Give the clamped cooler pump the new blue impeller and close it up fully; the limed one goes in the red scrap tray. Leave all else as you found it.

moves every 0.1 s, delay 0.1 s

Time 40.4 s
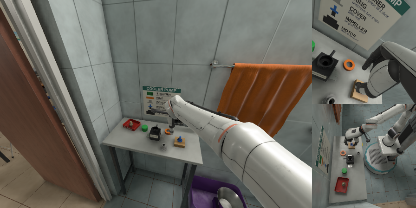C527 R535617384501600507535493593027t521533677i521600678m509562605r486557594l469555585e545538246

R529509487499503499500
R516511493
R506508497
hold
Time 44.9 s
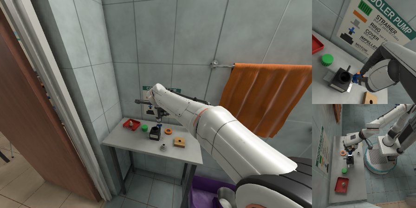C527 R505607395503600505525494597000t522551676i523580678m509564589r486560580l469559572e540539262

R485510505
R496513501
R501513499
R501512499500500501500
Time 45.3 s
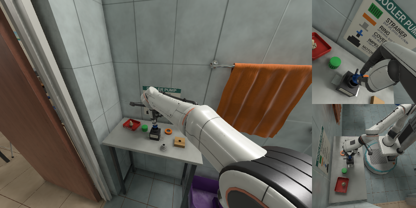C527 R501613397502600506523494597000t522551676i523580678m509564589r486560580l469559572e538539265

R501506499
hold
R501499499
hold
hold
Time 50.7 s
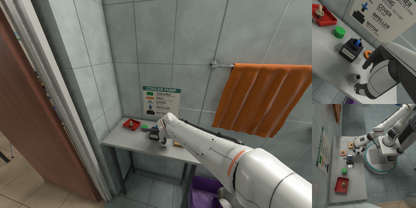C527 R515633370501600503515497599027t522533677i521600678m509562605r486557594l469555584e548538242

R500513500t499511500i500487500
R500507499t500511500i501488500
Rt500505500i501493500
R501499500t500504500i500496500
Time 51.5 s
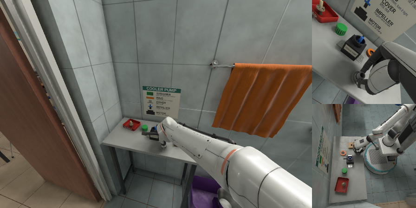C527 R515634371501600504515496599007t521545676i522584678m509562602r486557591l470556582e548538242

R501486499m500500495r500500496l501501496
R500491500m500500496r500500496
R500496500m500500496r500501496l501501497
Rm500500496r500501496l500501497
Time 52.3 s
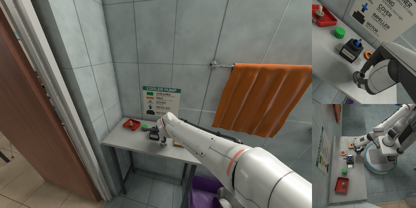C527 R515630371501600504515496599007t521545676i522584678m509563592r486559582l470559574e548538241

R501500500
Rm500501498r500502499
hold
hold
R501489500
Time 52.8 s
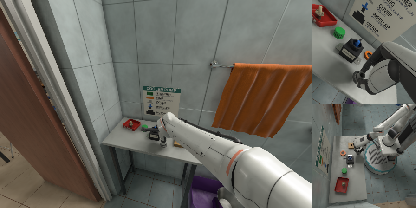C527 R515630371501600504515496599008t521545676i522584678m509564590r486560580l469559572e548538241

R500477500
R499463503
R496458508501501500500
R488464521503502500500
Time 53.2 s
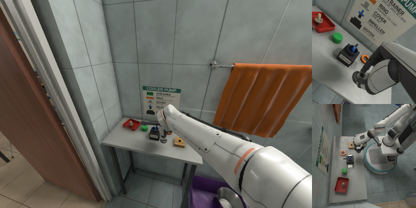C527 R514617373501600505516495599008t521545676i522584678m509564590r486560580l469559572e548538240

R479476535504503500500
R475489543505504499500
R476498543505504499500
R481505534505503499500
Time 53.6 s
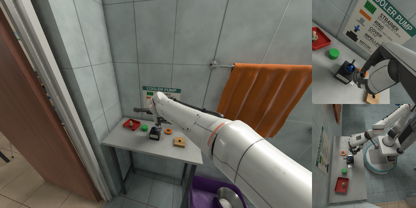C527 R505610390503599510521489597008t521545676i522584678m509564589r486560580l469559572e543538255

R487510523504502500500
R494512511
R499511503
R502507499
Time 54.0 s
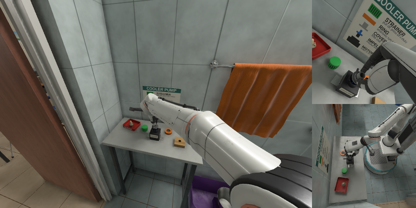C527 R501615396503599513522487597008t521545676i522584678m509564589r486560580l469559572e539539261

hold
R501499499
hold
hold
R501501499500501500500
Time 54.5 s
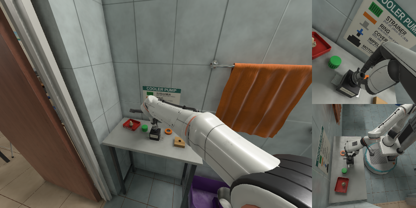C527 R501616396503599514522486596008t521545676i522584678m509564589r486560580l469559572e540539261

R501502500
R500503499
R500502498
R501501497
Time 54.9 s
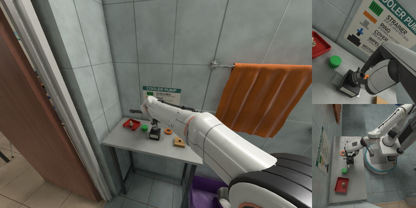C527 R501617396503599514523486596008t521545676i522584678m509564589r486560580l469559572e539539261

R501500497
R501500499497500501500
R501501502495500501500
R502502504493500501500
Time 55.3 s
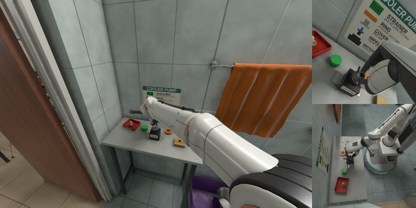C527 R501617396503599511523489597008t522545676i522585678m509564589r486560580l469559572e539539263

R502502504493500502500
R502502502
R501502500
hold
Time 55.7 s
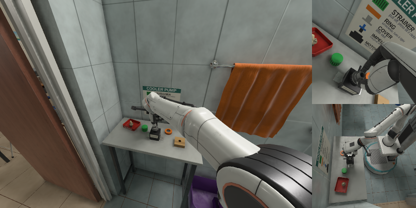C527 R502619397501600504523496597008t522545676i522584678m509564589r486560580l469559572e538539266

hold
Rt501510498i501491498r500501499
R501500499t500503499i500497499
Rt500499500i500501500r500499500
Rt500499500r500499500
Rt500498500i500502500
R501497499t500498500
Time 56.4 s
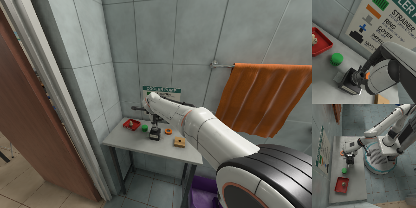C527 R502619397501600504523496597010t521544677i522586678m509564589r486560580l469559572e538539266

R501490499t500494500i499507500m500499502r500500502l500499502
R501482499t500490500i499512500m500501505r500499505
R501480499t500486500i499516500m500498509l500499506
R501483499t500484500i500517500m500499505r500498509l502496506
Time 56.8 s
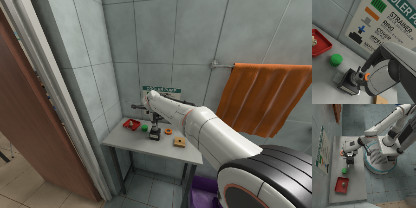C527 R502614397501600504523496597023t521535677i521596678m509564593r486559583l469558574e538539265

R500490499t500483500i500517500m500497507l501498507
Rt500482500i500517500m499500508r499499506l501499506
R501499499t500482500i500517500
Rt500489500r500500503l500500503
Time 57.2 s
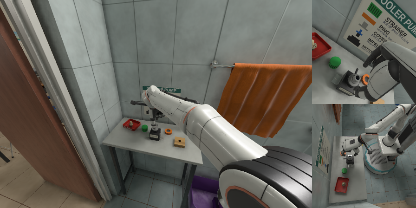C527 R501611397501600504523496597055t521514677i521619678m509561603r486557592l470556583e538539265

Rm500500501
Rr500500501
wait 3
Rt500499500i501502500m500500501
Rt500495500i503507500m499501516
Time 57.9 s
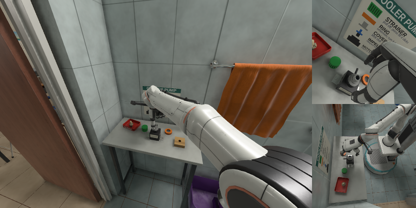C527 R501611397501600504523496597068t521505677i522627678m509562606r486557594l469556585e538539265

Rt500488501i507513501m498520549
Rt500483499i508514500m499552565
Rt501485498i509513498m501581550
Rm502556522
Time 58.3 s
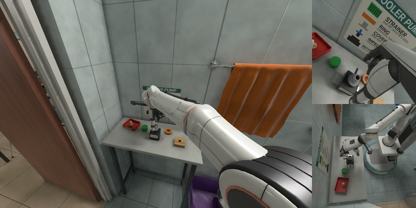C527 R501611397501600504523496597120t521488676i531644678m507613675r486557594l469556585e538539265

Rm502535502
Rm501513499
hold
hold
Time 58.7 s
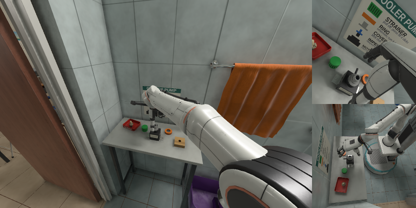C527 R501611397501600504523496597136t522484675i534648677m509649678r486557594l469556585e538539265

hold
R509499502500497500500t500510502i500492501m500495500
R517499506499493500500t500515502i500486501m500490500
R528498511499490500500t499515501i500486501m500488500
R535499515499487500500t499510500i500489500m500488500
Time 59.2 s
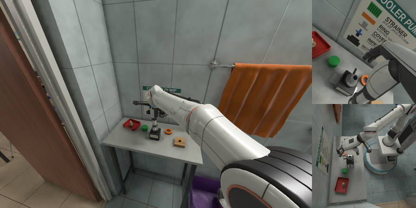C527 R506611399501600503517497599121t522496677i534636678m509641678r486557594l469556585e540539266

R541503518499485501500t500509500i500489500m500488500
R542509519499485501500t500511500i500490500m500488500
R534521515499488500500i500496500m500489500
R524533510500491500500t500502500i500496500m500495500
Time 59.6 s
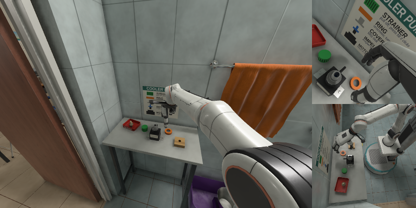C527 R522614406500600500495500600094t521509677i534623678m509626678r486557594l469556585e542540271

R512538504t500502500m500497500
R505536500501499500500t500503500i500498500m500498500l501500499
R501527499t501518499i499492500m500490499r500500497l501500497
R500518499t500500499i500499500m500499500r500499500l501500500
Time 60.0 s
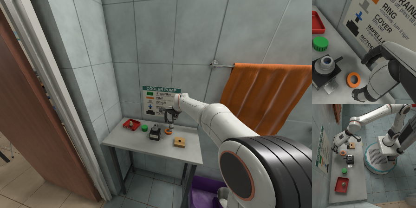C527 R527630408500600500488500599086t521514677i534620678m509620678r486557594l470556584e543541275

R500507498i500502500m500502500r500500501l500500501
R500502498
Rt500497500
hold
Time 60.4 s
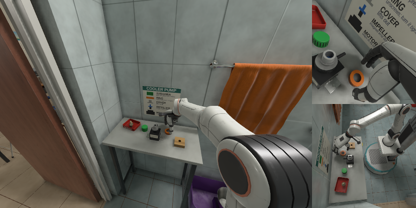C527 R527633408500600500488500599086t521513676i533620678m509620678r486557594l469556585e543541275

R501500499t500504501i500498500m500497500
R501509499t500510500i500493499m500492500
R500519499t500513500i500489500m500488500
R500520499t500511500i500488500m500488500
R500514499t500510500i500488500m500488500
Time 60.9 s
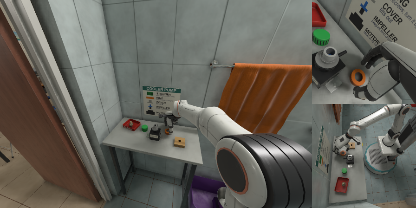C527 R527639408500600500488500599066t521524677i533612678m509610678r486557594l469556585e543542277

R501506499t500509500i500488500m500488500
Rt500509500i500489500m500495500
Rt500502499i500499499m500499499
R500499499t501514497i499496498m500495497r500501497l501500497
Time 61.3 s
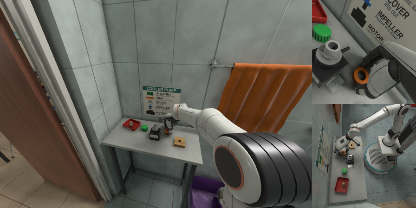C527 R527641408500600500488500599051t521529677i534601679m509601679r486557594l469556585e543542278

R500493499t503524494i499491497m500489496r500500496l501501496
R501485499t503526494i499488498m499488497r500500496
R501481499t502527494i498486498m499486497r500500496l501501496
R501484499m499486496r500500496
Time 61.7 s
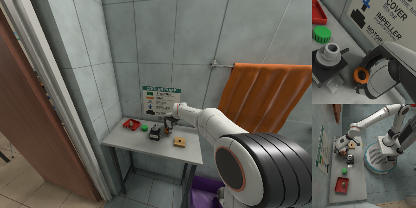C527 R527637408500600500488500599049t522531676i534602678m509601678r486557590l470557581e543542276

R500490499i498486497r500501496l501501497
Rm500487496r500501496l500501497
hold
Ri499487497r500501496l500501497
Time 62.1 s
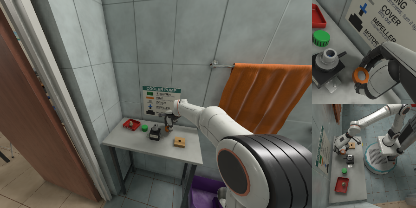C527 R527634408500600500489500599049t522531676i533601678m508600678r486558585l470558576e543542276

R501497499
R501488499r499501497l500501497
R500476499
R499462499r499502498
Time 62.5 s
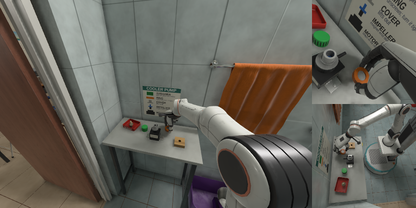C527 R527631408500600500488500599049t521531676i534601678m508600678r486559581l469559573e543541274

R496454497
R483455491500499500500
R468466484
R457481480499498500500
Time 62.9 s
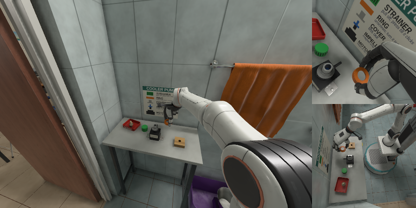C527 R522614406500600501488499599049t521531676i534601678m508600678r485560580l469559572e542540269

R453493478
R459503481499498500500
R471508486500498500500
R485512492
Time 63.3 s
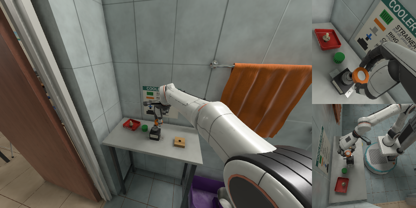C527 R504611398501600500486500599049t521531676i534601678m508600678r485560580l469559572e540539266

R496515496
R501514500
R501513500
R501507499500500501500
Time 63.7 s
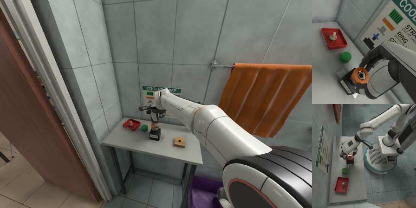C527 R501618397501600500485500599049t521531676i534601678m508600678r485560580l469559572e540539266

hold
hold
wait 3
R501500500
hold
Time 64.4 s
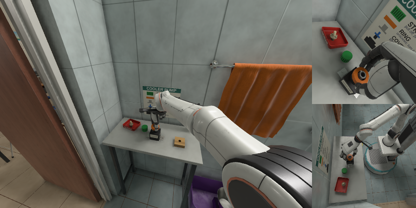C527 R501619397500600500485500599049t521531676i534601678m508600678r485560580l469559572e540539266

R501501499
R501501499
R501502499
R501503499
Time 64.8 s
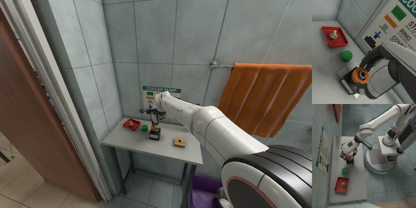C527 R501620397500600500485500599049t521531676i534601678m508600678r485560580l469559572e540539266

R501504499
R501503499
R501499499
hold
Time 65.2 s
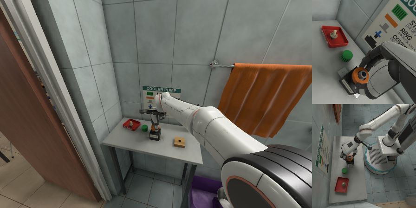C527 R501621397500600500485500599049t521531676i534601678m508600678r485560580l469559572e540539266

hold
hold
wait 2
R500502500500501500500
R501504501
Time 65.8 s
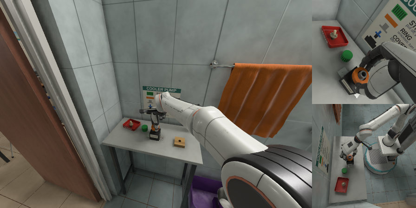C527 R501621397500600500485500599049t521531676i534601678m508600678r485560580l469559572e540539267

R502504500500501500500
R503504499
R502504498501501500500
R501504497500502500500
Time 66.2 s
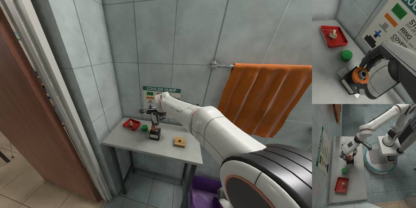C527 R501621397500600500486500599049t521531676i534601678m509600678r485560580l469559572e540539266

R499504497500502500500
R498504498500502500500
R499502500500503500500
R499503501500506500500
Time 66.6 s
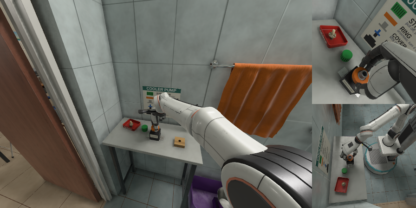C527 R501621397500600500489500599048t520531676i534601678m508600678r485560580l469559572e539539266

R500503501500515500500
R501503500500525500500
R501503500500531500500
R501503500500533500500
